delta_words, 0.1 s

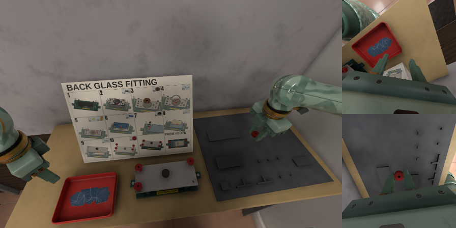R 312 455 301, 0 100 1, 29 1 -96, 24. L -347 419 153, 0 100 -1, -79 1 62, 56. Base. Head -7 49. Camera 547, 0 75 66, 100 0 0

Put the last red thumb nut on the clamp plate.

R left 51 near 36 tipnear 1 ccw 20 close 24 L right 0 B500500500
